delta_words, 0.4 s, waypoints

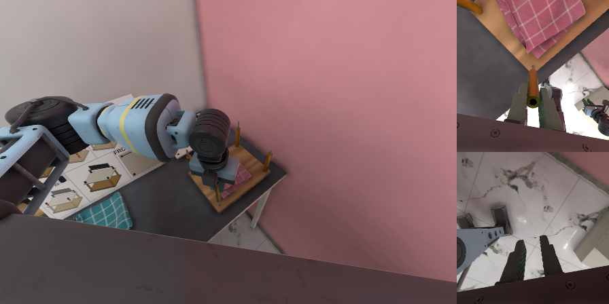R 313 887 -124, 1 100 0, 99 -1 -15, 22. L -32 423 226, 1 100 -1, 96 -1 -28, 17. Base. Head 8 50. Camera 1389, 0 77 64, 100 0 0

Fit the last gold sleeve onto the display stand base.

R near 1 L left 1 down 46 tipaway 0 close 17 B500500500 E500500
